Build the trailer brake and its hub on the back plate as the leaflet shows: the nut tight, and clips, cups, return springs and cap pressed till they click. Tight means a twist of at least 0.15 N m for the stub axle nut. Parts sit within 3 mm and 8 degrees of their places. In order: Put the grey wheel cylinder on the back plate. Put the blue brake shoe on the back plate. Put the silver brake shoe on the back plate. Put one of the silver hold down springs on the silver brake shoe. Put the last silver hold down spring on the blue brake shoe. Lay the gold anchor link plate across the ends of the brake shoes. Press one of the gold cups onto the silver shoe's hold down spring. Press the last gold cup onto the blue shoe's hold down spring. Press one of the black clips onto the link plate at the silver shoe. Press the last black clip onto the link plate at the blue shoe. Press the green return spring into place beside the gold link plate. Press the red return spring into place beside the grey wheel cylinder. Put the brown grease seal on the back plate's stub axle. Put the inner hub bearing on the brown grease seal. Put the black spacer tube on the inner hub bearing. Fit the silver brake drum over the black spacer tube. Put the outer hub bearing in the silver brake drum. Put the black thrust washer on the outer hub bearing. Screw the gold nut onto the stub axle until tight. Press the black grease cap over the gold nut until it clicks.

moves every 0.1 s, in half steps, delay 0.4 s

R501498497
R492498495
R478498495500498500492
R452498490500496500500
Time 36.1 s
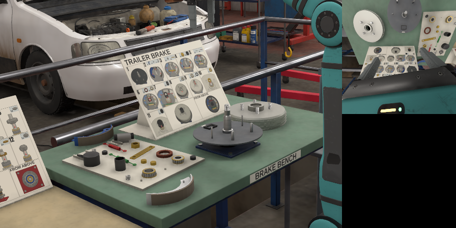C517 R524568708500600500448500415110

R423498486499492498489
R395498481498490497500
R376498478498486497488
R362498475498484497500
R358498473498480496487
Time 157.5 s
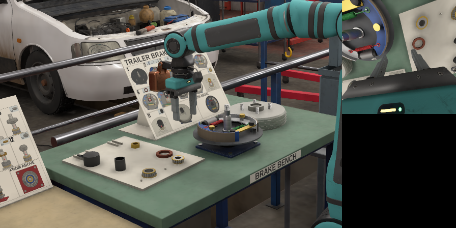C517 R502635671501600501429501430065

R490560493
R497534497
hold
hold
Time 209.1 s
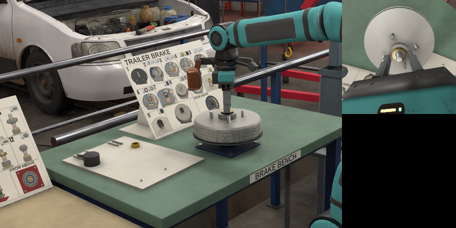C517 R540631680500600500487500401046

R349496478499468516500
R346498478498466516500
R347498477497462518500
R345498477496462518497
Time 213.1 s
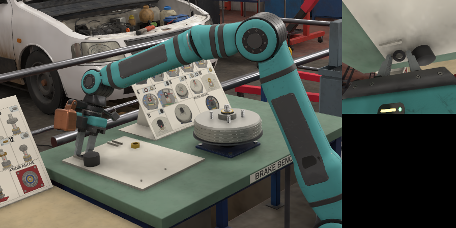C517 R424660664474592471574500432040

hold
R502490499500500500495
R502474499
R503448500
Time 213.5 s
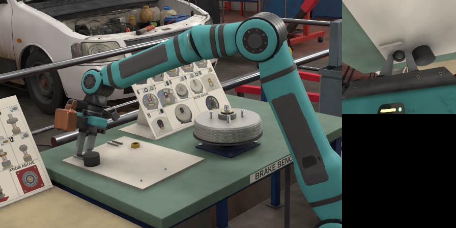C517 R424660665474592471574500432032

R507418502502500499500
R515392503503502497500
R530372504506502495500
R551368507508504493500
R574372509508504493500
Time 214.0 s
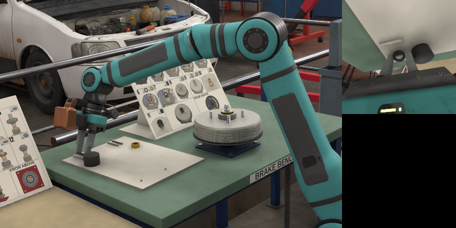C517 R424656664474592471574500432032

R597390513509506492500
R619410517509506492500
R635434518510506491500
R645456521510506488500
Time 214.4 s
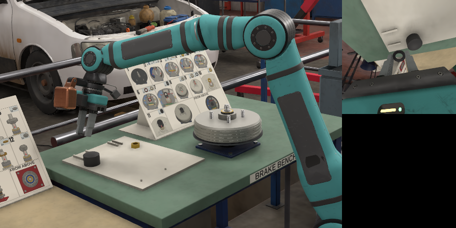C517 R429637665476594474573500431032

R651474520510508488500
R652488520512508486500
R655494521511508486500
R657498520513508487500
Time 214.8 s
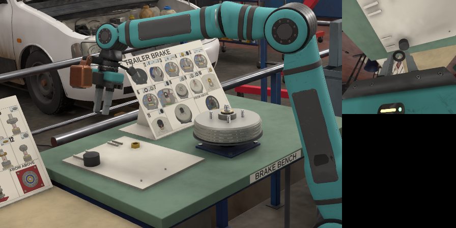C517 R447623668479596480571501429032

R657500521511508488500
R656500521511506488500
R657500522509506487500
R657500520511506485500
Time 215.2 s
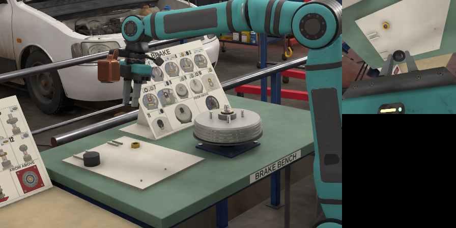C517 R470621671484598486568500426032

R656500520510506485500
R656500519510506488500
R655500518509506489500
R654500518508506491500
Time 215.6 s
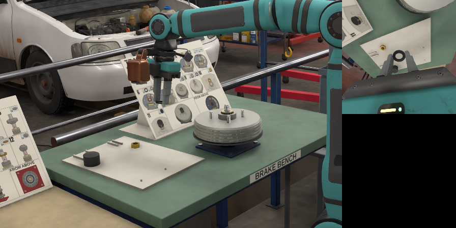C517 R491621674489599491565501424032

R644500517506506489500
R628502516505504491500
R600508512
R567518509504502495500
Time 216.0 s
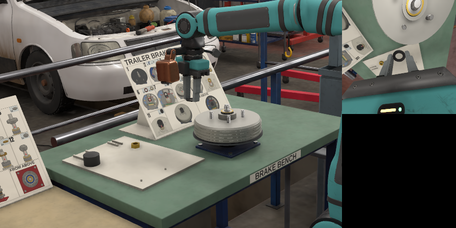C517 R515622677495600496563500422032

R539520505
R519516502
hold
hold
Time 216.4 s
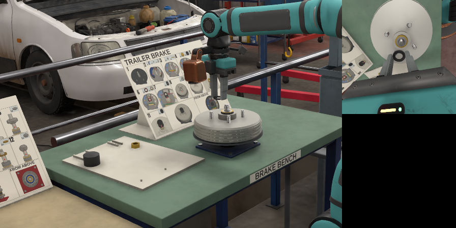C517 R537622680499600499561500421032

hold
hold
R501500498
R503506500
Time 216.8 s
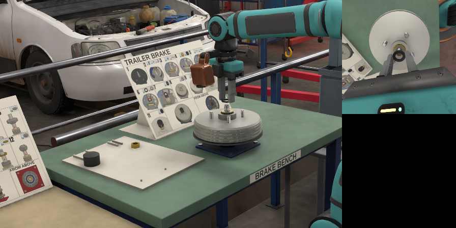C517 R540625681500600500560500420032

R502510501
R502512501
R500514500
R501514498
R501514498
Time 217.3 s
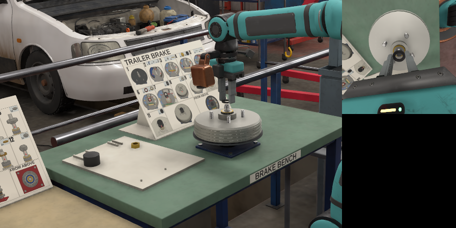C517 R541626681500600500560500420032

R501512498
R501514498
R501514498
R501514498
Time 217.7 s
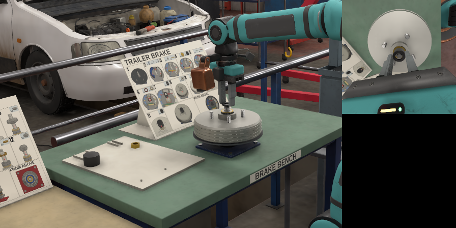C517 R540628681500600500560500420032

R501514498
R503512500
R503510500
R503506500
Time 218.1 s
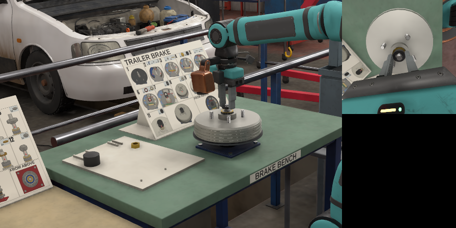C517 R540631681500600500560500420032

hold
R503504500500500500500
hold
hold
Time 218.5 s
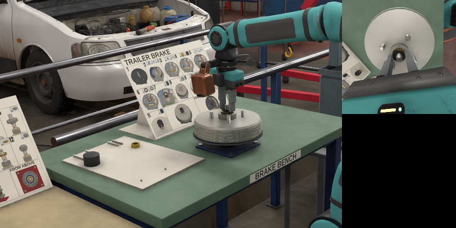C517 R540632681500600500560500420032

R502502501
R502500501500500500510
R502500501500500500508
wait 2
R501496498
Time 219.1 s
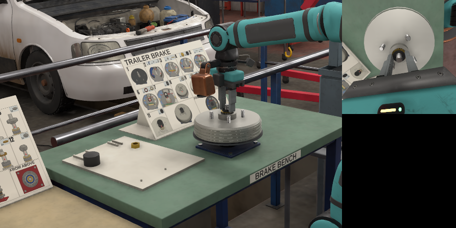C517 R540632681500600500560500420032

R501484498
R498468499
R484444498
R463430499500502500500
R426438502
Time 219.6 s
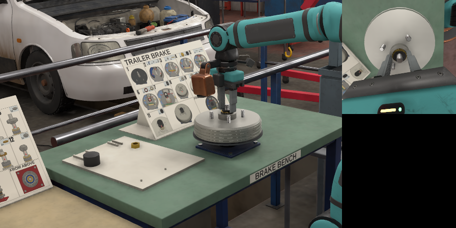C517 R540633681500600500560500420040

R391458505500504500500
R368478506500506500500
R356490506500506500500
R353496505500506500500
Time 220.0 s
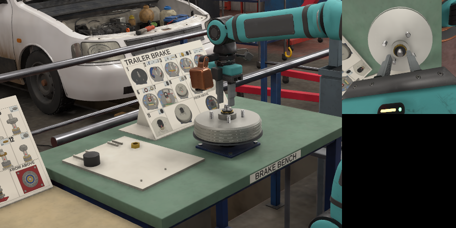C517 R537625681500600500560500420040

R352498505499506502500
R350500505499508502500
R350504506501508503500
R351514506501508503500
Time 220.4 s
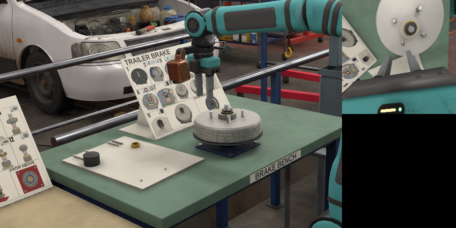C517 R517621682501600500558500418040

R355528506501506503500
R366550505499506502500
R381574505500506500500
R404598504500506500500
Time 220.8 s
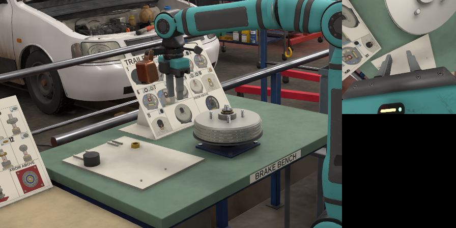C517 R494621683501600500554500416040

R428614503502506501500
R453614500501504503500
R475604499501504503500
R488584500
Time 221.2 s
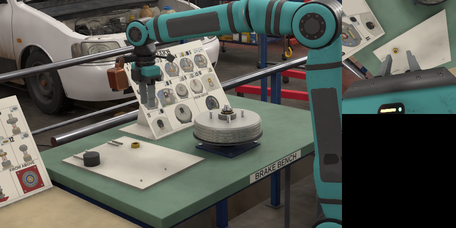C517 R473629684501600500551499414040

R497560501
R500534500
hold
hold
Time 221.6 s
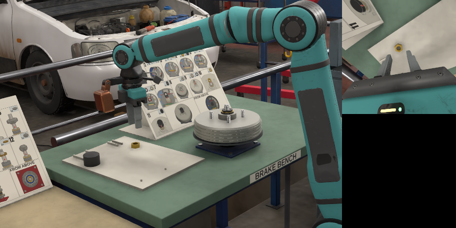C517 R465647684500600500549500413040

hold
hold
R501508498
R503518499
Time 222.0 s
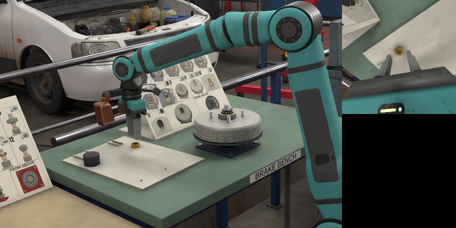C517 R465653685500600500549500413040

R503530499
R503536499
R501532498
R501526498
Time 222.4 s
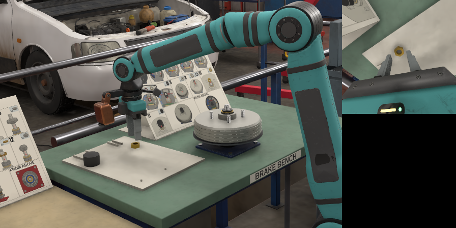C517 R465654684500600500549500413040

hold
hold
hold
R502498501500500500481
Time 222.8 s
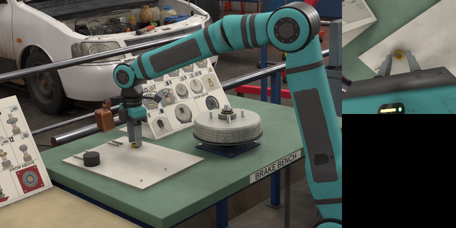C517 R465660684500600500549500413040

hold
hold
hold
R501496498500500500493
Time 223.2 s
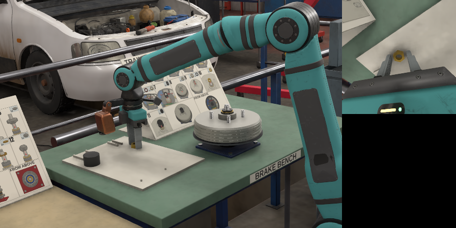C517 R465661684500600500549500413027

R501484498500500500504
R503466499
R505436498
R510410499
R520386497
R533372498
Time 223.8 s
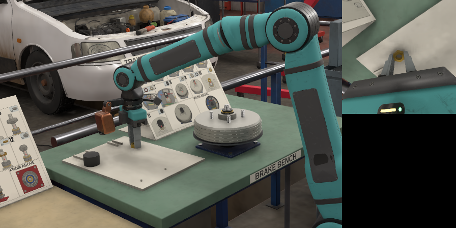C517 R465660684500600500549500413026

R555370496
R575376496
R597394495
R616412494
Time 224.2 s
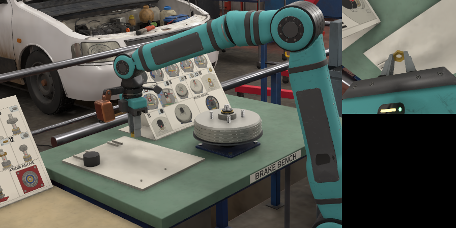C517 R466649684500600500549500413026

R631436491
R640456492
R646476490
R649488492
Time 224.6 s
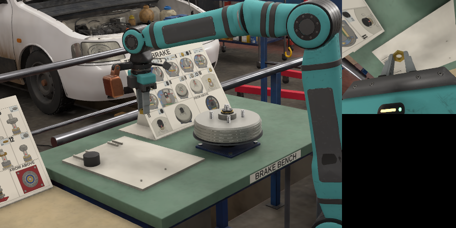C517 R478628684500600500549500413026

R650494490
R650498490500498500500
R648498489
R645500492
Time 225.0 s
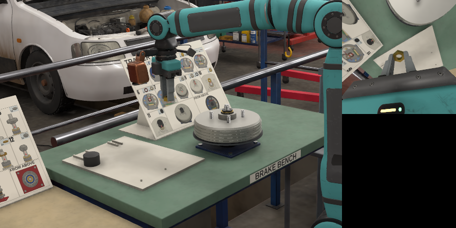C517 R496622683500600500549500413026

R631500492501500498500
R610504494
R577514494
R548522497
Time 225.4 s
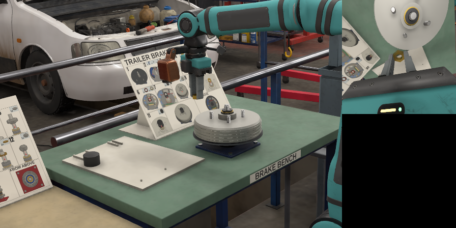C517 R522621682499600500550500413026

hold
R510510499
hold
R503500499
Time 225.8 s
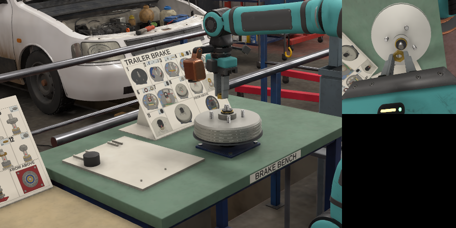C517 R537622681499600500550500413026

hold
hold
R501502498
R501506498
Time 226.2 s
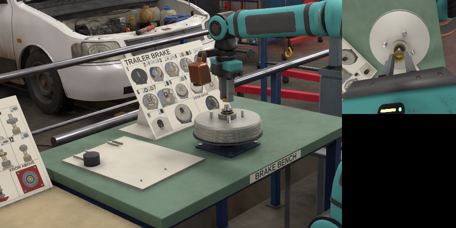C517 R540624681500600500550500413026

R502510497
R501512498
R501512498
R501514498
R501514498
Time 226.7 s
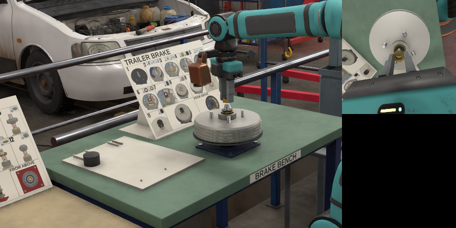C517 R540625681500600500550500413026

R501514498
R503514499
R503512499
R503508499
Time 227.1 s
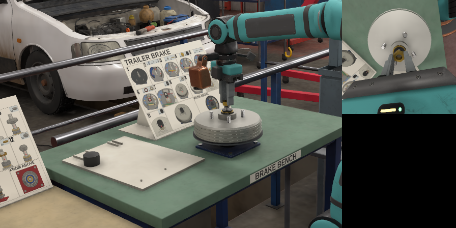C517 R540627681500600500550500413026

hold
R503498499
hold
hold
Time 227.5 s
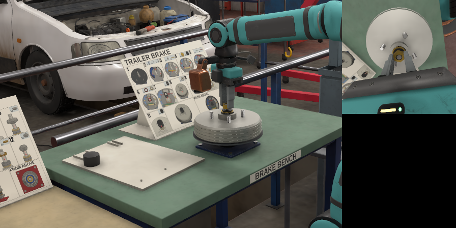C517 R540630680500600500550500413026

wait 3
R502498501500542500500
R502498501500584500500
R502498501500620500500
R502498501500634500500
R502498500500640500500
R502498500500640500500
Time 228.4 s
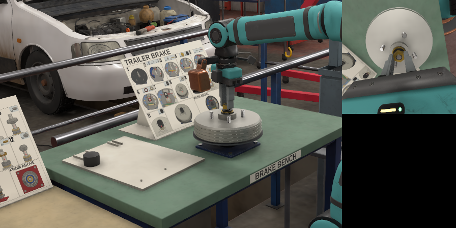C517 R540630680500600500535500406026

R502498500500642500500
R503498501500642500500
R503498501500642500500
R501498501500640500500
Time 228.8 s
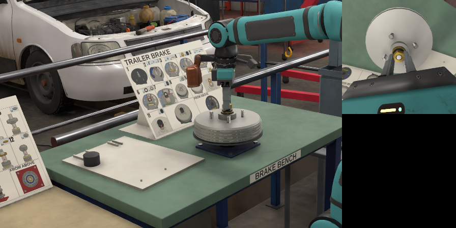C517 R540630680500600500472500404026

R502498501500640500500
R502498501500642500500
R502498500500642500500
R502498500500642500500
